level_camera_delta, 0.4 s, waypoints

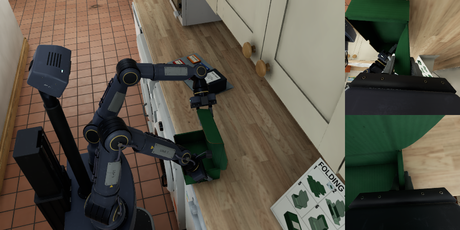R 106 1139 789, 54 83 11, 20 1 -98, 9. L 107 997 979, 14 70 -71, 98 -2 18, 37. Base. Camera 1164, -3 69 72, 100 5 0

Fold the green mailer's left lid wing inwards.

R500504500499500500493 L505500501500500500463 B500500500
